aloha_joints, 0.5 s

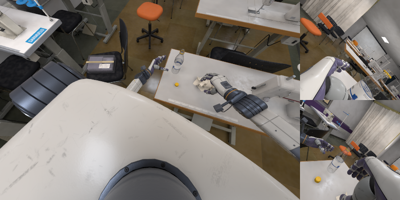R joints 55 56 -82 120 -152 24 -141, 497 -73 211, 27 32 -91, 59 69 42, 50, tips 15 14 124, 21 79 126, 4 79 125, -12 80 122, -27 82 109. L joints 0 7 5 77 -49 25 142, 598 221 110, 64 -77 0, -77 -63 -5, 96, tips 15 12 123, 21 -106 124, 4 -106 125, -13 -107 122, -28 -104 102. Torso joints 777. Base. Head 33 69. Camera 97 31 702, 30 20 -93, 55 -84 0
[-0.004, 0.117, 0.091, 1.339, -0.851, 0.434, 2.471, 1.00, 0.015, 0.012, 0.123, 0.021, -0.106, 0.124, 0.004, -0.106, 0.125, -0.013, -0.107, 0.122, -0.028, -0.104, 0.102, 0.967, 0.971, -1.436, 2.088, -2.648, 0.424, -2.458, 0.52, 0.015, 0.014, 0.124, 0.021, 0.079, 0.126, 0.004, 0.079, 0.125, -0.012, 0.080, 0.122, -0.027, 0.082, 0.109, 0.777, 0.000, 0.000, 0.000, 0.580, 1.200]

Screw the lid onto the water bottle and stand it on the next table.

[0.090, 0.069, 0.029, 1.253, -0.787, 0.386, 2.352, 1.00, 0.015, 0.012, 0.123, 0.021, -0.106, 0.124, 0.004, -0.106, 0.125, -0.013, -0.106, 0.122, -0.028, -0.104, 0.102, 0.969, 0.971, -1.436, 2.087, -2.643, 0.423, -2.456, 0.53, 0.015, 0.014, 0.124, 0.021, 0.079, 0.126, 0.004, 0.080, 0.125, -0.013, 0.079, 0.122, -0.028, 0.082, 0.109, 0.777, 0.000, 0.000, 0.000, 0.580, 1.200]
